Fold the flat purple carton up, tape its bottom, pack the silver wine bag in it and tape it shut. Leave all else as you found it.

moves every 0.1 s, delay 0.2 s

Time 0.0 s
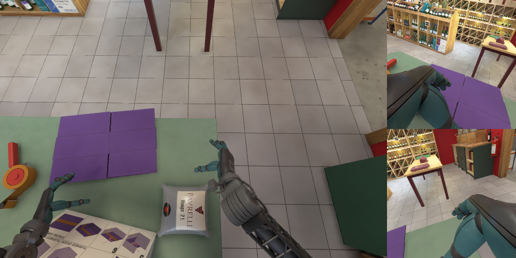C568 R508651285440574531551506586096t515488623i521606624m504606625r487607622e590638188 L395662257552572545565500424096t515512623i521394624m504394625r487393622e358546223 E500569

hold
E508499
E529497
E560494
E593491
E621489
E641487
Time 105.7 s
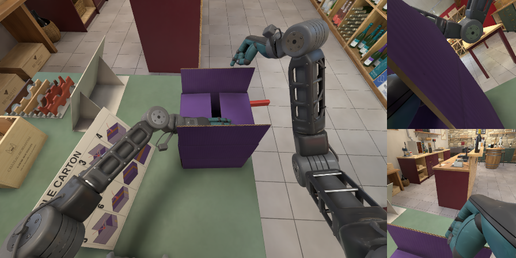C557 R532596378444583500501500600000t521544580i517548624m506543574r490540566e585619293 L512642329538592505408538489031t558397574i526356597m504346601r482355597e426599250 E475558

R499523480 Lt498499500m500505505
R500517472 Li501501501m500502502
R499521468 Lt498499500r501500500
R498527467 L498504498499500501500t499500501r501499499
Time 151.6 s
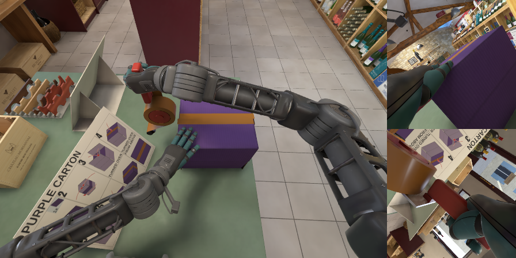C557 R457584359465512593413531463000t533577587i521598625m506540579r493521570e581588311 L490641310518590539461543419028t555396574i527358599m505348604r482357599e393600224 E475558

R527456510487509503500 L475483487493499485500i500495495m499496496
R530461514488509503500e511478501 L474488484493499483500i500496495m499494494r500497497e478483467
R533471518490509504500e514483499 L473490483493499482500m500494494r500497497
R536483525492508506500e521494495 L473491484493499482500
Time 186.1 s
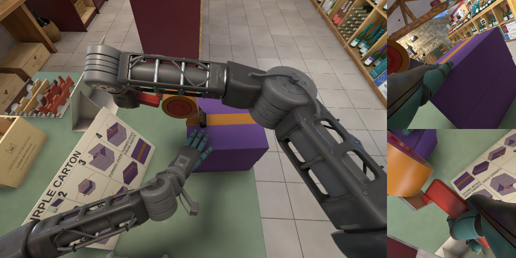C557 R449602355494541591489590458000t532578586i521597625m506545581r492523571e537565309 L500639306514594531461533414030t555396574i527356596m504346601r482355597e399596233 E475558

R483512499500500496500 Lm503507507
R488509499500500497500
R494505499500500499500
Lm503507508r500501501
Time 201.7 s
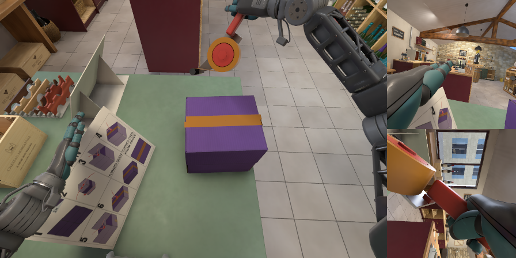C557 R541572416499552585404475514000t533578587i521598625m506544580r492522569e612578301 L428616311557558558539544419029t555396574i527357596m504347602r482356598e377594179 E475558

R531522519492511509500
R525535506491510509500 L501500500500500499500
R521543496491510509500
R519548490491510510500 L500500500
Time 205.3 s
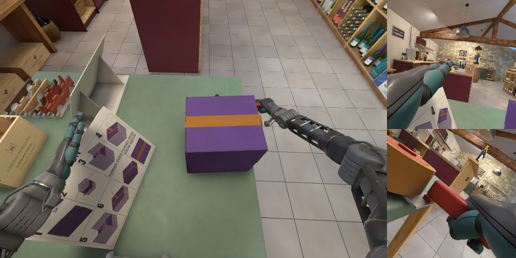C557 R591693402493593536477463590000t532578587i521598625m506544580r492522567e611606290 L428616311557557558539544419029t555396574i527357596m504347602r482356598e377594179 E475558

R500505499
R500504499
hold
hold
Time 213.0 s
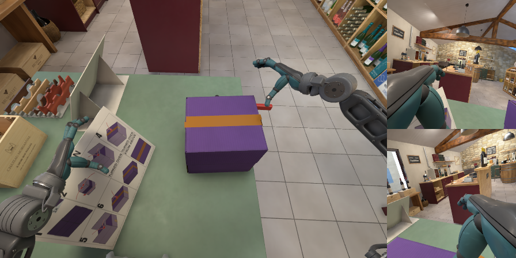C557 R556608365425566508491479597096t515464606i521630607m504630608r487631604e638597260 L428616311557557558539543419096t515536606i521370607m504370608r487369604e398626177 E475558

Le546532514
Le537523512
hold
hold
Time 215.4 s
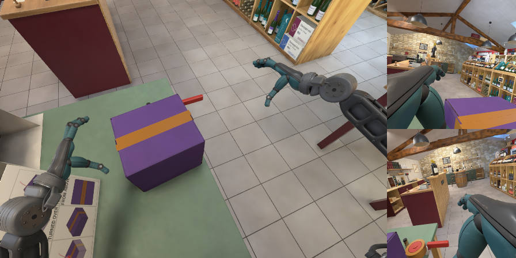C557 R556608365425566508491479597096t515464606i521630607m504630608r487631604e638597260 L428616311557557559539543419096t515536606i521370607m504370608r487369604e416639182 E475558

R494505498501499500500t500505506i500491508m500491507r500492507 L500504500t500495505i500509507m500509507r500509507
R486510496502497501500t500512510i500487510m500488510r500488510 L499508501t500488510i500512510m500512510r500513510
R475518493503495502500i500486510m500488509r500488510 L498515501i500511509m500512509r500512510
R466525491505494503500t501509506i500485509m500488508r500487509 L497520502501499500500t500491506i500511508m500512508r500511508
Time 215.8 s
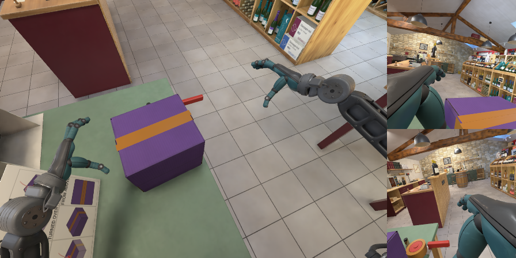C557 R555610365425566507490478597096t515466609i521626611m504626612r487627608e638597260 L428617311557557559539543419096t515534609i521374610m504374612r487373607e416639182 E475558

R460530489506493503500t501506504i500488508m500488508r500487508 L497523502t500494504i500512508m500512508r500511508
R458531488506492503500i500489506m500488506r500487506 L497524502501500500500i500512507m500512506r500512507
R457531489506492503500t500504502i500489504m500488504r500487503 L496525502501500501500t500496502i500512506m500512504r500513504
R457531489506492504500t500504502i500489502m500488501r500488501 L496525502501499501500t500496502i500513503m500512501r500514502
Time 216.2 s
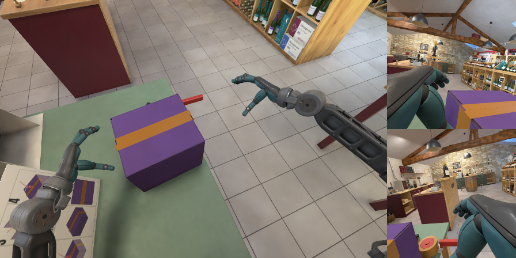C557 R537622360422562504480469593096t515479618i521608623m504609624r487609620e634603264 L427627312557557559540544420096t515521618i521390622m504391624r487389620e418640179 E475558

R457531489506492504500t500507504i500491501m500488500r500487500 L497525502501499500500t500493504i500510502m500512501r500512500
R458532489506492503500t500508504i500488500m500488500r500488500 L497526502t500492504i500512500m500512500r500512500
R459530489506492503500t500511504i500495500m500495500r500494500 L497525502501500500500t500488504i500509500m500505500r500504500
R462527490506493503500t500512503i500495500m500495501r500496500 L497522502501499501500t500487503i500504500m500505500r500505500
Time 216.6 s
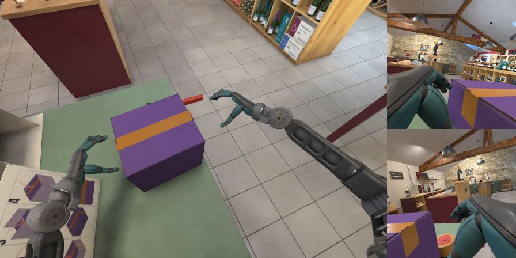C557 R518636355419558499470460587094t515485622i521594625m504594625r487593621e621620265 L426638313556556561540545420095t515515622i521405626m504406625r487405622e418640177 E475558

R471520493504495502500i500498500m500497500 L498516501t500490501i500503500r500503500
R482513496503497501500t500511501i500499500m501500500 L500511501501500500500t500494501i501500500m500501500
R492506498t500511501i500494500m500497499 L500505501t501490502i500507500m500503500
R498502499t500503500i500499500m500499500 Lt500496500i500501500m499501500
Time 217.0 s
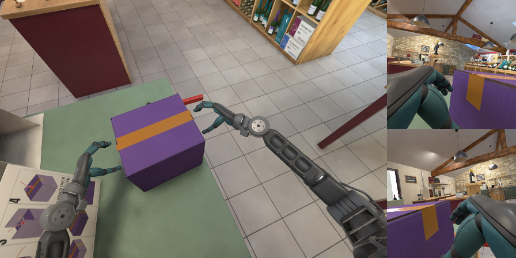C557 R504645351417556496465453581077t515498625i521589625m504590625r488589621e608631264 L425645314556556562540547421077t515502625i521411626m505410625r487410622e418640176 E475558

Rt500502499 Lt500499499
L500500500
Rt500502499 Lt500499499
Rt500511500i500494500m500496500 Lt500492501i500505500m500503500
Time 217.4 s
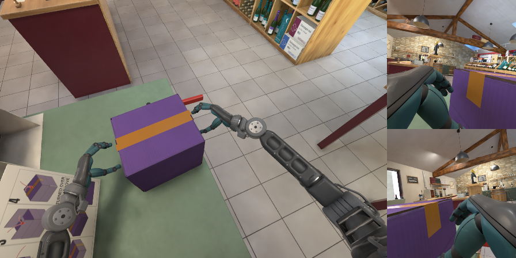C557 R504645351417556496465453581070t515503625i521588625m504589625r488589621e607631263 L425645314556556562540547422071t515498625i521412626m504411625r487411622e418640176 E475558

Rt499501500i500501500m500501500 Lt501477499i500512499m501507499
Rm500501500 Lt500499500i500499500m501500500
Rm500502500 Lm500497500
Rt500498500i500501500
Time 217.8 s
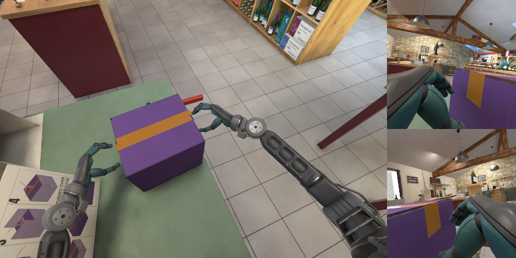C557 R504645351417556496465453581066t515507624i521587625m504588625r488589621e608631263 L425645314556556562540547422051t516484625i521420625m504416625r487411622e418640176 E475558

hold
hold
R497502499 L503502501
R494504497 L506504502
R490505496500499500500 L509505504
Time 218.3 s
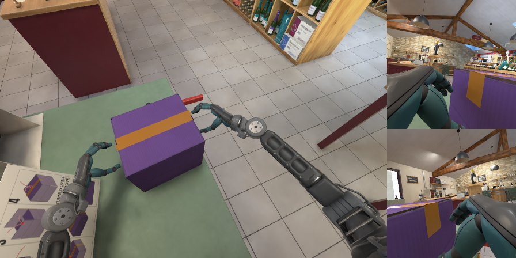C557 R504645351417556496465453581068t515505624i521589625m504589625r488589621e607632263 L425645314556556562540547422069t515495624i521412626m504411625r487411622e418640176 E475558

R489506495 L510506505499500500500
R490505496 L509505505
R492504497 L508504504
hold
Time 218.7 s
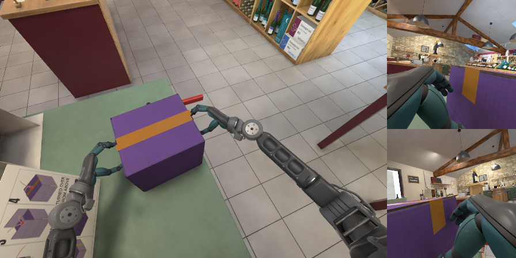C557 R500648349417556496464453581068t515505624i521589625m504589625r488589621e605633263 L429648315556556561540546421069t515495624i521412626m504411625r487411622e421642178 E475558

R498502498
Li501501500
Ri501498500 L502501500
R498501498 Li502502500
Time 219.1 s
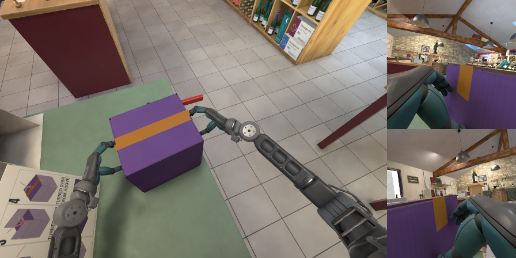C557 R498648349417556496465453581069t515505624i520590625m504589625r488589621e605633263 L430648316555556562541547421069t515495624i520410625m504411625r487411622e421642178 E475558

R496501497i501497500 L504501501
R495500496 L505500502
R495496496498499499500 L506496502498501499500
R495491496496499498500i503497501 L507490502496501498500i502503501
R494482497493498496500i503496501 L507481503493501497500
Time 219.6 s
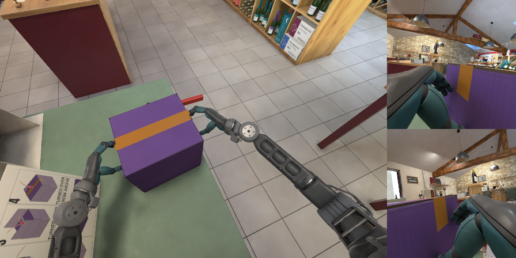C557 R498648349417556497465453581069t515505624i519590625m504589625r488589621e605633263 L430648316555556562541547422070t514495624i520410625m504411625r487411622e422642178 E475558

R494477497489498494500t502500500 L506475504490502495500t503500500i504503501
R494478497486498493500i504496501 L506477505487502494500t504499500
R494484497485498492500t503500500 L506482505485502493500
R494491496484498492500 L507489504483502492500
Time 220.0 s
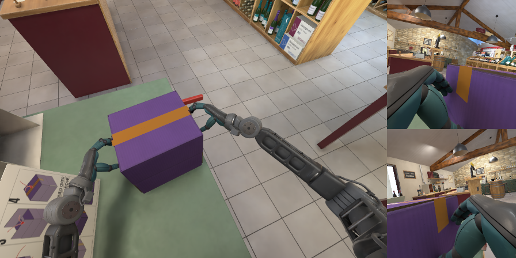C557 R498641349420559492464463586069t513505624i518590625m504589625r488589621e610626270 L430642316557559557543537418070t513496624i519412625m504411625r487411622e423643182 E475558

R495495497483498492500i505495501 L507493505483503492500t505498500i505502500
R495496497482498492500t503500501 L507495506483503491500t506498501i505502500
R494496497482498492500i506495501 L507495506483502491500i506502500
R494497497482498492500t503499501i506494501 L507497505483502491500t507498501
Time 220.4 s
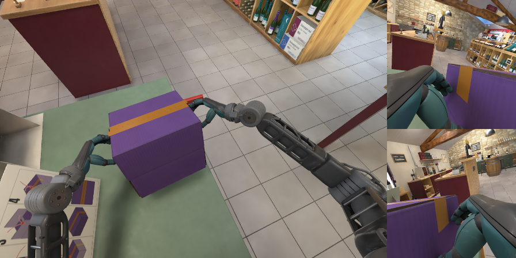C557 R498637349426563478462487592069t514505624i518590625m504589625r488589621e610621277 L430637317564564542546512412070t513496624i519412625m504411625r487411622e420641191 E475558

R495499496482498492500t504499500 L507498505483503492500t507497501
R495502496482498493500t502502500i503497500m500499500 L508501506483503492500t507497500i505502501
R495505497482498493500t501510500i502494501m500497500 L508504507483503491500t507496500
R495507497482498493500t501519499i501489500m500494499 L508507507483503491500i504502501
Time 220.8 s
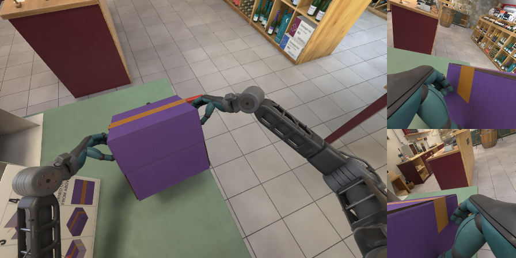C557 R499635350433564462463516592069t514505625i519590625m504589625r488589621e606617284 L430636318572564525545484412070t513496624i521412625m504411625r487411622e416637201 E475558

R496508497482499493500 L508508506483503492500t507497500
R496509497482499494500t503509499m500498500 L508509506483502492500
R495510496482498494500t502498500i504493500m500502500 L507510507483502491500
R495509497482499494500t502492501i504496501 L507510507483502491500t508497501i502503500
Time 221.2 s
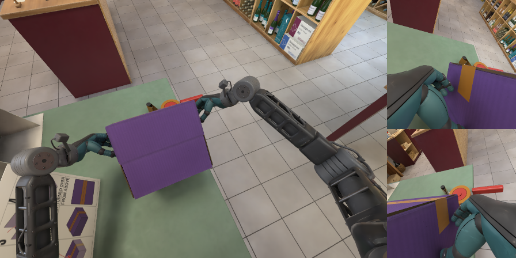C557 R500639350440559445469546583050t514521624i517588625m504583624r488589621e599615291 L431639319581559505539454420069t514495624i523411626m504411625r487411622e414630213 E475558

R495510497482499494500t501491501i504497501m500503501 L507510507483502492500
R495513497482498494500t501491501i504498501 L508514506483502492500i501503500
R495518497482498495500t501492500i504498500m500502500 L508519505483501492500
R494523498483499495500t502494500 L507524504483501492500t508496500
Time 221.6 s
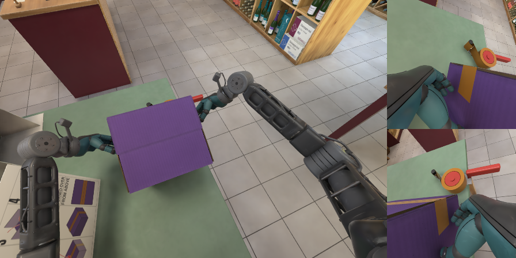C557 R501643350445549432477569569057t513516625i517589625m504586625r488589621e591613296 L431643321587548490531431435070t514496624i523412625m504411625r487411622e414624224 E475558

R493526497484499495500t502495500 L506527503484501493500
R493524497487498497500i504497501 L506525503488501495500
R493520497491498499500t502496500 L507521503492500496500i501503500
R493513496495499500500 L507515502
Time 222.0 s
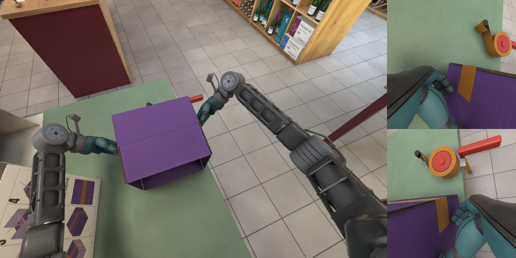C557 R501653350449536422485585550064t513510625i517591624m504588625r488589621e581613300 L432653321591536479523415453070t515496624i522411625m504411625r487411622e417618232 E475558

R493507496i504496501 L507508501499500499500t508495501
L508504501
Li502501501
Rm500501500 Lt508492501i502500501
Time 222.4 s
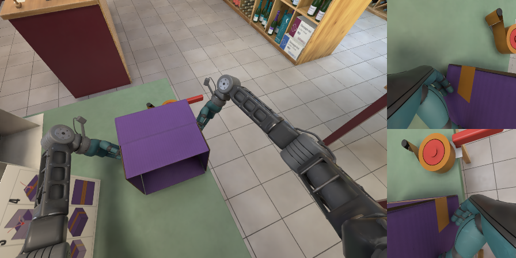C557 R501658350450533420486588545067t514507625i517589625m504588625r488589621e578613300 L432658321592532477520412458071t515498624i521413625m504411625r487411622e417617234 E475558

Lt508491501i502499501
R495502494 L507501502t505495500i501500500
R499502496499499503500t501500500 L503501502501501500500t502493501i501502500m500502500
R503502498500499504500 L497500503503501501500t502487500i500506500m500504500e495495501
R507501501503499504500t500499500i502501500 L490499503506501503500t502483500i500508500m500505500e490497496
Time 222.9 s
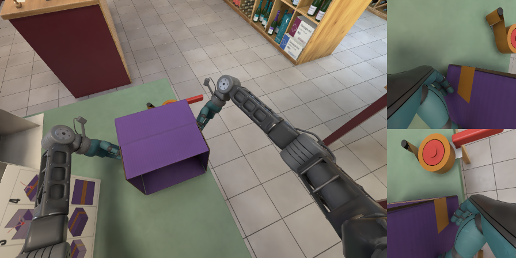C557 R501658350450534421486588546067t514506625i518588625m504588625r488589621e578613300 L431658321592532477520412458070t514497625i520413626m504411625r487411622e418617234 E475558

R509500504507499505500i502501500 L486499502509501504500t502488500i500506500m500503500e490502491
R508499503512500506500 L490499500513501505500t500508500i500493500m500497500e492512482
R504498500516500507500 L497499499516500506500
R502499498517500507500 L501500497518500507500
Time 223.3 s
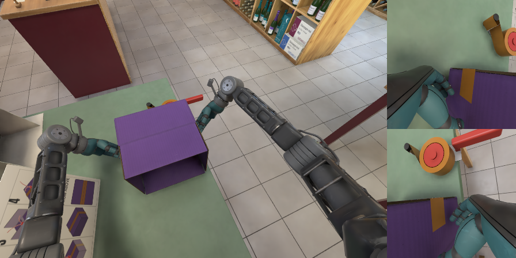C557 R504658351448536423480583552068t515506625i521589625m504588625r488589621e584614297 L427658323590538478522417448049t516482625i521420626m504416625r487411622e414617231 E475558

R500499498517500507500i499500500 L501499498518500507500
R500499498518500507500 L500498499517500507500
R500499498518500507500 L500499499517500506500
R501499498517500507500 L500500498518499506500
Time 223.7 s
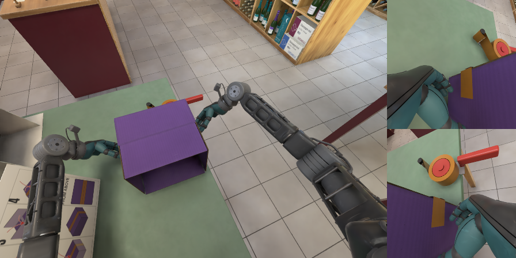C557 R504658351444550434473564571068t515506625i521589625m504588625r488589621e594618291 L427658323585551490530436429068t515494625i521411626m504412625r487411622e413626220 E475558

R501499498517500507500 L501500497518499506500
R500500498517500507500 L501499498518500507500
R500500498517500507500 L501500498517500507500
R500499498518500507500 L501500498517500506500
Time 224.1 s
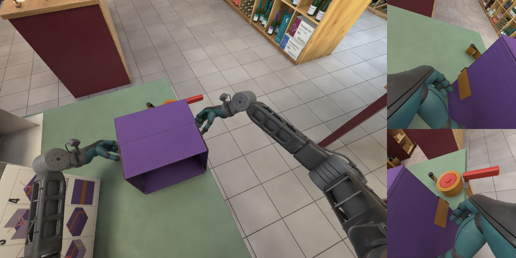C557 R504658351439559446468543584068t515506625i521589625m504588625r488589621e600620286 L427658322581559503535457417068t515494625i521411626m504412625r487411622e413631211 E475558

R501499498518501508500 L501500498518500506500
R501500498517501508500 L501500498518500507500
R501501498517500507500e510505484 L500500498518500507500
R500500499517500507500 L500500498517500506500
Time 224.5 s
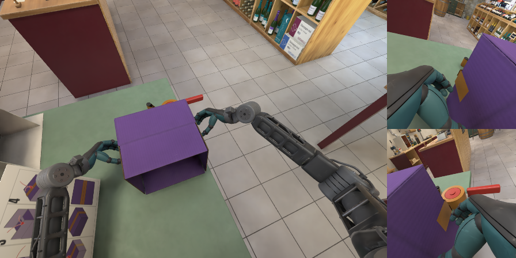C557 R504658351431564465465512593068t515506625i521589625m504588625r488589621e607624276 L427658322573564522538488408068t515494625i521411626m504412625r487411622e417637200 E475558

R500500499517500507500 L501500499517500506500
R500501498517500507500 L501501499518500507500
R500501497518500507500 L501501498518500507500
R499500497517500507500 L503501498517500506500
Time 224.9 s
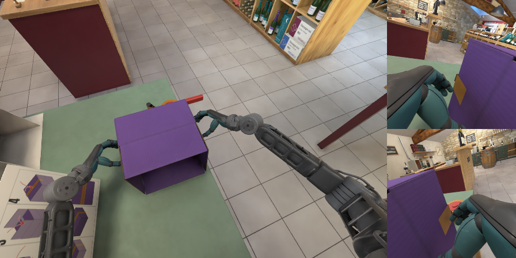C557 R504658351425564482465485592068t515506625i521589625m504589625r488589621e609627269 L427658322567564538537516409068t515494625i521411626m504412625r487411622e421641192 E475558

R497500498515500507500 L504501500516500505500
R493500497512500505500 L507501502512500504500
R489501496509500503500 L511501504508500503500
R489501496505500502500 L512501504505500502500
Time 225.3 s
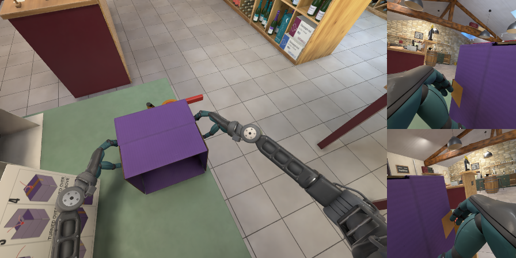C557 R504658351420560495467463587068t515506625i521589625m504588625r488589621e607632263 L428658322562559552535539415068t515494625i521411626m504412625r487411622e424643189 E475558

R491500496503500501500 L510500504
R492500495i502499500 L509500503501501500500
Rt501499500 Li503502500
Ri505498501
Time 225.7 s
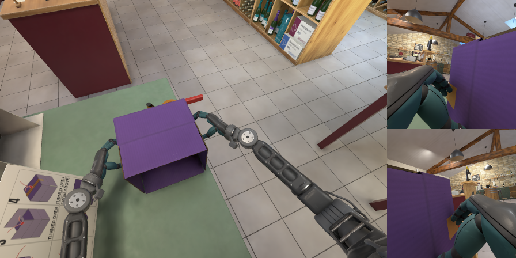C557 R501658350418557502470453583069t514506625i517590625m504588625r488589621e603636259 L430658324559556558535547419069t514495625i518410625m504412625r487411622e428644189 E475558

Rt503499500i506497501
Lt502500500
Ri506497501 Li504502500
R493501496499497500500t503499500i505496501 L509501502
R493498496497497499500i505496501 L509498502497502499500t503499499i505503500
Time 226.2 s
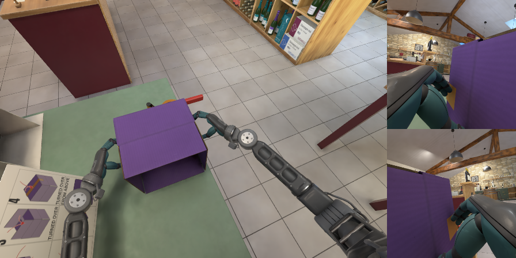C557 R501658350418557503471453583069t514506624i519590625m504588625r488589621e603636259 L430658324559556558535547419070t514496624i518411625m504412625r487411622e428644189 E475558

R493494495494497497500t503498500i506496501 L509495502494502498500
R493490496490497495500 L509489503490502496500
R493489496485497494500t503499500i506496500 L509487504486502494500i506503501
R493490496482497493500i507496500 L508487505483503494500t504499501
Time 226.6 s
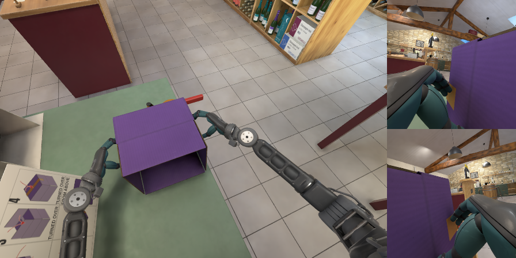C557 R501656350419558500470458586069t515505624i519589625m504588625r488589621e605634261 L430656323560558555537542417070t513496623i518410624m504412625r487411622e427644189 E475558

R493493496481497492500 L509490504482503493500t505499501i506504502
R494494496481497492500 L509492503482502493500i507505502
R495494495481497492500t501500500i506495501 L510494503482502492500t506498501
R495496495482497493500i506495501 L510495503481503492500i507504501
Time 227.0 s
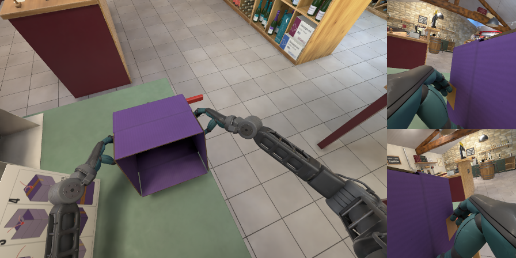C557 R501652350424563485467484593070t516504624i520589625m504589625r488589621e609627270 L430652324566563540539517410070t513496624i519411625m504412625r487411622e422641193 E475558

R494498496482497493500t500501500 L509497503481503492500t506498501i507504501
R494502496481497493500t499501500i507495501 L509500503482502493500i507505500
R494504496481496493500 L509504503482502492500
R494507496481496494500t498500500 L509507503481503492500t505498500
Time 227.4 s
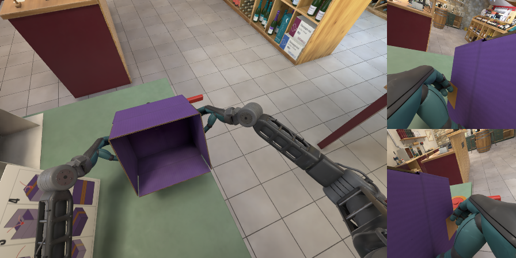C557 R502651350431564468468512594070t517504624i521589625m504589625r488589621e608623277 L431651323573564523540488409069t515495625i521411626m504412625r487411622e419638201 E475558

R494508496481497494500t499500500i506494501 L509508503481503492500
R494509496481497494500 L509508503482502492500i504504501
R494509496481497494500 L509509503482502492500t504497500
R494510496481497494500i505494501 L508509503482502492500i503505501
